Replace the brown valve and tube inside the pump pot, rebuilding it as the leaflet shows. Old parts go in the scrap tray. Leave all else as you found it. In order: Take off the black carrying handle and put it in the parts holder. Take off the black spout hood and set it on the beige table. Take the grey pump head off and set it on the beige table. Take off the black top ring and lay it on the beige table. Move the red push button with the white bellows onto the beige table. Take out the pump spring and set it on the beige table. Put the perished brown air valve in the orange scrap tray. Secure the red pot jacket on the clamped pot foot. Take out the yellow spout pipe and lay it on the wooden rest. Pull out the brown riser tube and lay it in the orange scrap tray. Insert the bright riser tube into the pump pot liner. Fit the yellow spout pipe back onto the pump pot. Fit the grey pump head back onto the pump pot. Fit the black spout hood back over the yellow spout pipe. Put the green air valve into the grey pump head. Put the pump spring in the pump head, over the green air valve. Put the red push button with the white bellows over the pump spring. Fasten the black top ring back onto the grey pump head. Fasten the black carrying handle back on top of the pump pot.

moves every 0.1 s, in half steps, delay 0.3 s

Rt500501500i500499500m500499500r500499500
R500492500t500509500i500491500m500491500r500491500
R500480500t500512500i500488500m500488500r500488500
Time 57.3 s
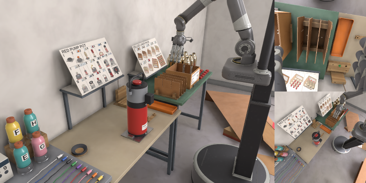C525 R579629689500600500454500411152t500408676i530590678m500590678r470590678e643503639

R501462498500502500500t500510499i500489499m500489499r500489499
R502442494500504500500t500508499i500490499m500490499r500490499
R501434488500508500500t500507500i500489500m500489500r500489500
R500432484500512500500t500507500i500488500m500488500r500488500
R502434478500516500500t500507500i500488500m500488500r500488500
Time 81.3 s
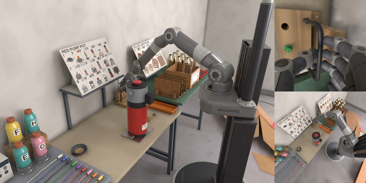C525 R470700689457586527427449546006t500484675i530513677m500513677r470513677e555574622

R501510498
R501508498
hold
R500500500
hold
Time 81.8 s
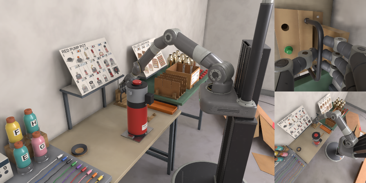C525 R470702689457586527427449546006t500484675i530513678m500513677r470513677e555576623

hold
Rt500514494i500492497m500492497r500492497
Rt500499500i500499500m500499500r500499500
Rt500499500i500501500m500501500r500501500
Rt500498500i500503500m500503500r500503500
Rt500497500i500504500m500504500r500504500
Rt500493500i500508500m500508500r500508500
Ri500507500m500507500r500507500
R500500500
Rr500503500
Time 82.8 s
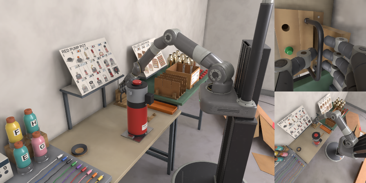C525 R470703689457586527427449546014t500480676i530517678m500517678r470516678e555576623

Ri500501500m500501500
R502494499
R507486496
R515472492
R522456487
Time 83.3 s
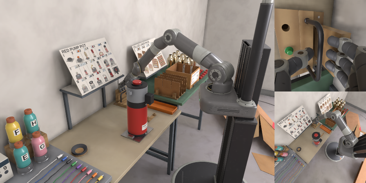C525 R471702689457586527427449546025t500474676i530523678m500523678r470523678e555576623

R527444485
R530440481
R530442481
R530444483
R525452486
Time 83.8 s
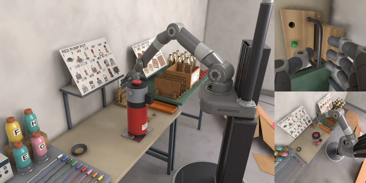C525 R477690685456586527428449546025t500474676i530523678m500523678r470523678e561563619

R517468490
R508484494
R502494499
hold
hold
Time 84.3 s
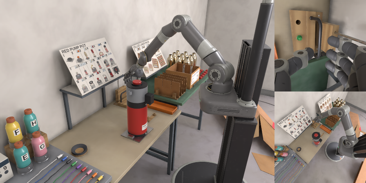C525 R482679681457586527427449546025t500474676i530523678m500523678r470524678e567553615

Ri500501500m500501500r500501501
Rt500490504i500514504m500510503r500515504
Rt500469507i500547505m500531506r500549504
Rt500447504i500576493m500551504r500579490
Rt500445497i500580477m500550498r500580476
Rt500460493i500554475m500537493
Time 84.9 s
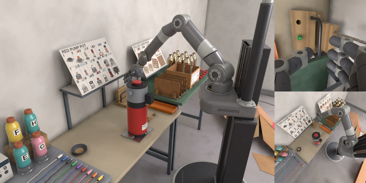C525 R482679682457586527427449546048t500464680i530541683m500535682r470542683e567553615

Rr500521487
Rt500490496i500510491m500509497r500509493
Ri500505496
R500498500t500502499m500495500
R506488500t500511499m500487500
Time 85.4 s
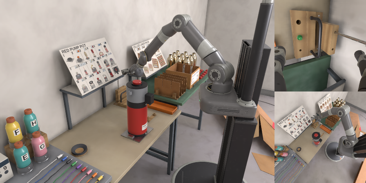C525 R482679682457586527427449546152t500410677i530622659m500589678r470622659e567553615

R513474497t500511500m500488500
R527452491498502499500t500510500m500489500
R538432484498504499500t500508500m500489500
R543418472496508499500t500507500m500489500
R544416460494512498500t500506500m500489500
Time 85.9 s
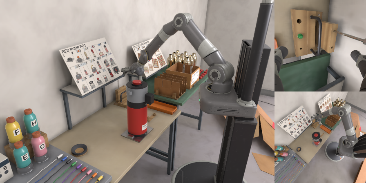C525 R485673681457586527428449547133t500420676i530625657m500576678r470624657e570548612

R540420447492516498500t500507499m500489500
R537426435493522496500t500507499m500488500
R531432426491528495500t500508499m500488500
R527438416489530495500t500509500m500488500
R525448411487534494500t500509500m500488500e530466421
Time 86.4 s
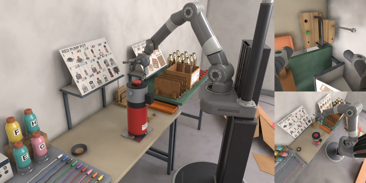C525 R497652669461588529434452558105t500431676i530625657m500558678r470625657e580532593

R521454408487536494500t500510500m500488500
R519458408487536494500t500510500m500495500
R517460403487536494500t500510500m500495500
R517464401487538494500t500509500
R519468402485538494500t500511500
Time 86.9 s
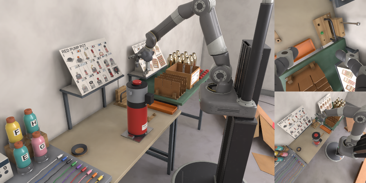C525 R503637644472592529456461581075t500443676i530625657m500542678r470625657e589522572

R520474400485538494500t500501500m500498500
R520478400485540496500t500507499i500498502m500487497r500498501
R520484398485540496500t500503500i500499500m500499500r500500499
R520488398485538494500t500505500m500503500r500501499
R519494395485538494500t500503500m500501500
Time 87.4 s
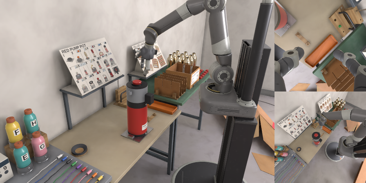C525 R509629617485596524488474596060t500453676i530625657m500536678r470624658e600519563

R519500395485540494500t500503500i500505496m500503500
R521504396485540494500i500505496
R521504396485540496500
R521508396485540496500
R520516400485538496500
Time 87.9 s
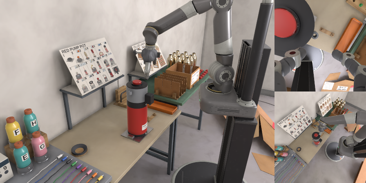C525 R514628588496599515524486596056t500458676i530622660m500537678r470625657e605518561

R514542421488530497500i500501499
R507566444490522497500
R500570471492512498500
R491562493
R488554505
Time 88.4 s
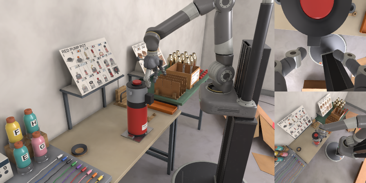C525 R519636565502600505553495585057t500459676i530625657m500538678r470625657e603518559

R490548507
R490540506
R492530506t500504500m500496500
R497516503t500512500m500489500
Rt500512500m500489500
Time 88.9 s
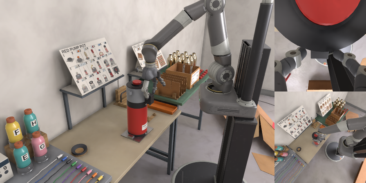C525 R516651565502600503554496584057t500459676i530625657m500538678r470625657e592521557

Rt500512500m500489500
Rt500506498i500498502m500491498r500498502
Rt500516494i500495504m500476491r500493506
Rt500527489i500493506m500461481r500493506
Rt500529488i500493506m500459479r500492506
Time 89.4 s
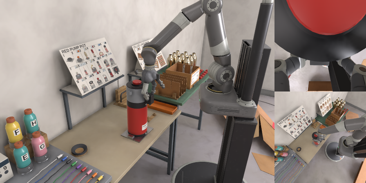C525 R515653565502600503554497584036t500469676i530625657m500528678r470625657e590521557

Rt500530488i500492506m500457479r500492506
Ri500492506r500492506
Ri500492506r500492505
Ri500492505r500492505
Ri500494504r500492505
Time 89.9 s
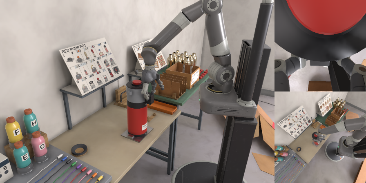C525 R516653565502600503554497584033t500470675i530613666m500526677r470613667e590521557

Rr500492505
R500500500500496500500i500497502r500493504
R500500500500492500500
R500500500500492500500i500499500
R500500500500492500500
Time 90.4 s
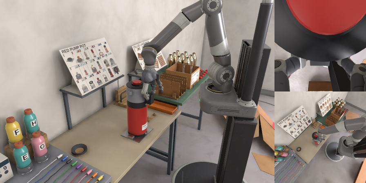C525 R516653565502600503553497585033t500470675i530605672m500526677r470600674e590521557

Ri500499500r500499500
Ri500496502
hold
Ri500495502r500497501
R500498500
